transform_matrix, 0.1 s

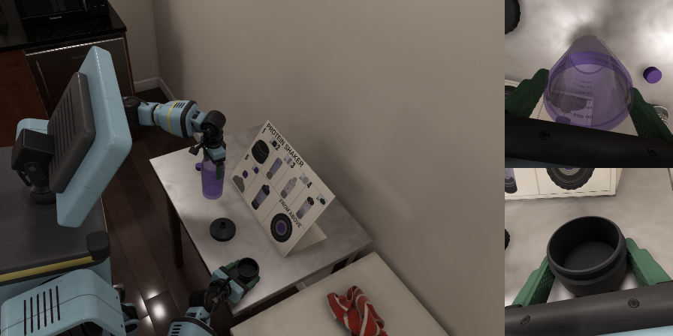R 477 -66 16, 82 42 -39, 46 -89 2, 79. L 481 314 144, 0 0 -100, -14 99 0, 92. Base. Camera 160 -641 1191, 32 62 -72, 92 -37 8
right matrix: 0.338 0.459 0.821 0.477 0.191 -0.888 0.418 -0.066 0.921 0.016 -0.388 0.016; gripper: 0.079
left matrix: -0.991 -0.137 -0.005 0.481 -0.137 0.991 -0.003 0.314 0.005 -0.002 -1.000 0.144; gripper: 0.092
base: 0.000 0.000 0.000

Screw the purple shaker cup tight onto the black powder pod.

right matrix: 0.342 0.436 0.832 0.486 0.183 -0.900 0.396 -0.055 0.922 0.016 -0.388 0.032; gripper: 0.069
left matrix: -0.982 -0.190 -0.004 0.482 -0.190 0.982 -0.003 0.310 0.005 -0.002 -1.000 0.167; gripper: 0.082
